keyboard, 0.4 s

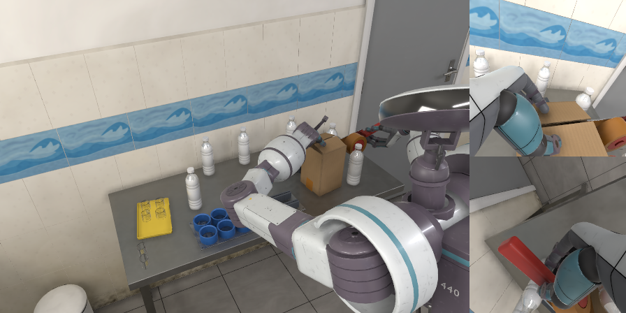R 619 939 1574, -78 11 62, 15 99 2, 16, tips 20 39 153, 29 74 153, 5 76 153. L 330 875 1422, 61 71 35, 50 1 -87, 28, tips 23 -24 152, 22 -91 154, 9 -54 89. Base. Camera 1942, -3 55 83, 100 5 0

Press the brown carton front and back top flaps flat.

R> a4 r11 s3 x15 L> f4 z2 thumb 0 3 1 index -1 -4 1 middle 0 0 -4
